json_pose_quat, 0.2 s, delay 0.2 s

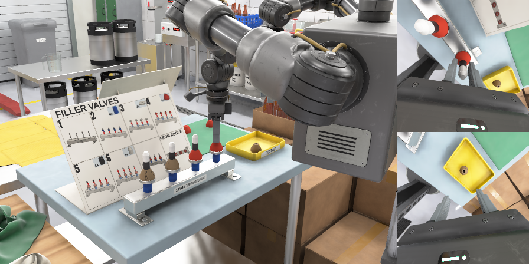R 439 -359 211, 0 0 -100, 71 -71 0, 62. L 475 -89 142, 0 0 -100, 51 -86 0, 26. Base. Camera -142 911 615, 53 -77 -36, -83 -56 0
{"right": {"position": [0.439, -0.359, 0.211], "rotation": [0.001, 0.924, 0.384, -0.001], "gripper": 0.062}, "left": {"position": [0.475, -0.089, 0.142], "rotation": [0.000, -0.965, -0.263, -0.001], "gripper": 0.026}, "base": [0.000, 0.000, 0.000]}

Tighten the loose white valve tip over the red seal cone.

{"left": {"position": [0.475, -0.089, 0.145], "rotation": [0.000, -0.747, -0.665, 0.000]}}
